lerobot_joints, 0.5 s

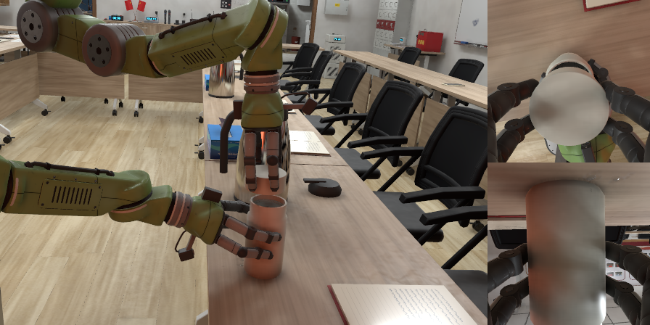R joints -39 -43 44 73 88 37 173, 479 -48 72, 95 9 -31, -10 100 0, 60, tips 18 -39 146, 18 37 146, -18 36 146, -18 -41 146. L joints -33 -12 81 41 44 -129 157, 472 -46 183, 11 -2 -99, -21 -98 0, 55, tips 19 36 146, 18 -35 146, -18 -35 146, -18 36 146. Torso joints 725. Camera 348 -846 465, 10 95 -31, 99 -8 7
{"right_j1.pos": -38.5, "right_j2.pos": -43.5, "right_j3.pos": 44.2, "right_j4.pos": 72.7, "right_j5.pos": 88.1, "right_j6.pos": 36.6, "right_j7.pos": 173.1, "right_grip.pos": 48, "right_thumb_x.pos": 18.4, "right_thumb_y.pos": -39.5, "right_thumb_z.pos": 146.2, "right_index_x.pos": 18.4, "right_index_y.pos": 36.6, "right_index_z.pos": 146.5, "right_middle_x.pos": -18.4, "right_middle_y.pos": 35.5, "right_middle_z.pos": 146.2, "right_ring_x.pos": -18.4, "right_ring_y.pos": -40.6, "right_ring_z.pos": 146.2, "left_j1.pos": -33.4, "left_j2.pos": -12.5, "left_j3.pos": 80.7, "left_j4.pos": 41.0, "left_j5.pos": 43.9, "left_j6.pos": -129.4, "left_j7.pos": 157.0, "left_grip.pos": 43, "left_thumb_x.pos": 18.9, "left_thumb_y.pos": 35.8, "left_thumb_z.pos": 146.1, "left_index_x.pos": 18.4, "left_index_y.pos": -34.9, "left_index_z.pos": 146.2, "left_middle_x.pos": -18.4, "left_middle_y.pos": -34.8, "left_middle_z.pos": 146.3, "left_ring_x.pos": -18.4, "left_ring_y.pos": 35.7, "left_ring_z.pos": 146.1, "t1.pos": 724.6}

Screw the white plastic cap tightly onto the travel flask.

{"right_j1.pos": -38.5, "right_j2.pos": -43.5, "right_j3.pos": 44.1, "right_j4.pos": 72.9, "right_j5.pos": 87.9, "right_j6.pos": 36.5, "right_j7.pos": 173.5, "right_grip.pos": 36, "right_thumb_x.pos": 18.4, "right_thumb_y.pos": -8.8, "right_thumb_z.pos": 137.7, "right_index_x.pos": 18.4, "right_index_y.pos": -6.8, "right_index_z.pos": 129.9, "right_middle_x.pos": -18.4, "right_middle_y.pos": -7.0, "right_middle_z.pos": 129.6, "right_ring_x.pos": -18.4, "right_ring_y.pos": 3.0, "right_ring_z.pos": 131.5, "left_j1.pos": -33.1, "left_j2.pos": -9.9, "left_j3.pos": 75.4, "left_j4.pos": 40.4, "left_j5.pos": 40.7, "left_j6.pos": -124.4, "left_j7.pos": 153.5, "left_grip.pos": 32, "left_thumb_x.pos": 18.3, "left_thumb_y.pos": 6.9, "left_thumb_z.pos": 136.7, "left_index_x.pos": 18.4, "left_index_y.pos": 8.2, "left_index_z.pos": 129.4, "left_middle_x.pos": -18.4, "left_middle_y.pos": 8.9, "left_middle_z.pos": 128.5, "left_ring_x.pos": -18.4, "left_ring_y.pos": -6.1, "left_ring_z.pos": 130.3, "t1.pos": 724.7}
